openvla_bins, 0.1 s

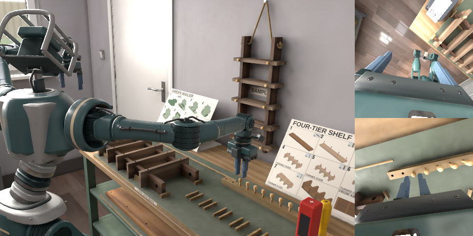R 247 215 1219, 0 96 28, 61 22 -76, 22. L -526 -158 1553, 0 96 28, 88 14 -46, 110. Base. Camera 643, 0 -96 -28

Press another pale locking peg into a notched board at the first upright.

128 133 130 128 128 128 52 128 128 128 128 128 128 255 128 128 128
